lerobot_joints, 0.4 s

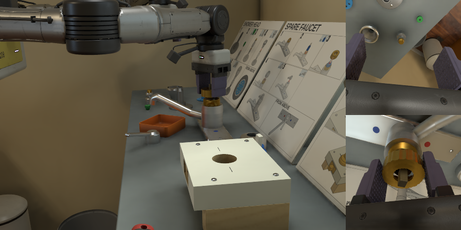R joints 86 30 -87 73 -94 90 -163, 638 -193 107, 0 0 -100, -45 89 0, 50. L joints 94 26 -81 94 -85 97 6, 537 73 227, 3 -6 -100, -89 -45 0, 94. Torso joints 376. Camera 465 -1090 294, 8 96 -26, 99 -9 -4
{"right_j1.pos": 86.3, "right_j2.pos": 29.8, "right_j3.pos": -87.3, "right_j4.pos": 73.3, "right_j5.pos": -93.6, "right_j6.pos": 89.9, "right_j7.pos": -163.5, "right_grip.pos": 54, "left_j1.pos": 94.4, "left_j2.pos": 26.0, "left_j3.pos": -80.8, "left_j4.pos": 94.3, "left_j5.pos": -85.4, "left_j6.pos": 96.8, "left_j7.pos": 5.8, "left_grip.pos": 100, "t1.pos": 375.6}

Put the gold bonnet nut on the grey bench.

{"right_j1.pos": 90.1, "right_j2.pos": 30.9, "right_j3.pos": -85.7, "right_j4.pos": 75.0, "right_j5.pos": -91.3, "right_j6.pos": 94.2, "right_j7.pos": -159.6, "right_grip.pos": 43, "left_j1.pos": 94.4, "left_j2.pos": 26.0, "left_j3.pos": -80.8, "left_j4.pos": 94.4, "left_j5.pos": -85.4, "left_j6.pos": 96.8, "left_j7.pos": 5.8, "left_grip.pos": 100, "t1.pos": 375.6}
